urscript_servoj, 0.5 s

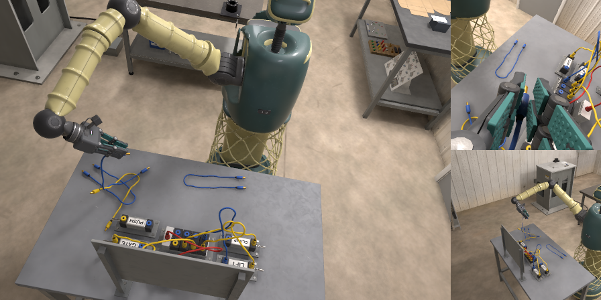R joints 159 46 -5 79 2 -97 61, 647 -544 386, -19 74 -65, 97 25 0, 13. Torso joints 640. Base. Camera 1301 -244 1299, -61 5 -79, -6 99 11
servoj([2.7679, 0.8010, -0.0787, 1.3823, 0.0354, -1.6966, 1.0562])
rq_move(224)
set_torso([0.640])
set_base([0.000, 0.000, 0.0000])

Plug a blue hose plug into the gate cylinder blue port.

servoj([2.9008, 0.7266, -0.1441, 1.3167, 0.1906, -1.6309, 1.3357])
rq_move(240)
set_base([0.000, 0.000, 0.0003])
